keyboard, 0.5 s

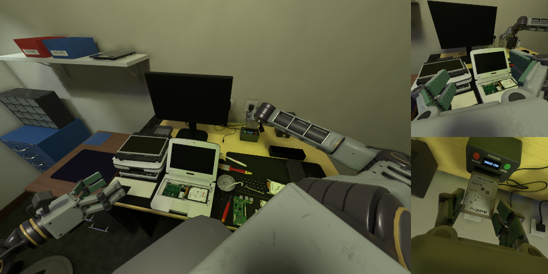R 301 458 715, 15 62 77, -98 0 20, 69. L -291 380 234, 50 16 85, 84 -30 -44, 112. Head -34 40. Camera 630, 0 65 76, 100 0 0

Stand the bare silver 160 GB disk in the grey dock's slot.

R> d1 f6 w5 l1 x9
